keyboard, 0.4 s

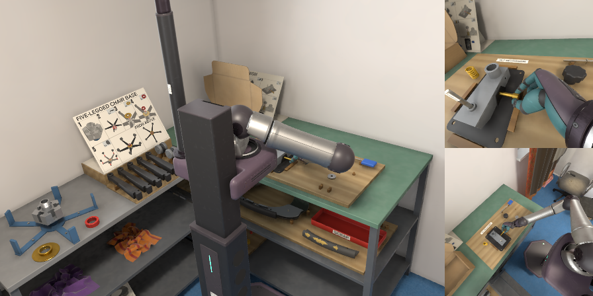R 240 1030 1653, -50 73 47, 69 0 73, 3, tips 15 33 124, 16 58 126, 7 45 63, -10 43 56, -21 40 53. Base. Camera 1853, -5 49 87, 100 9 0

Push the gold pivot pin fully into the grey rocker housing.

> a7 w6 x3
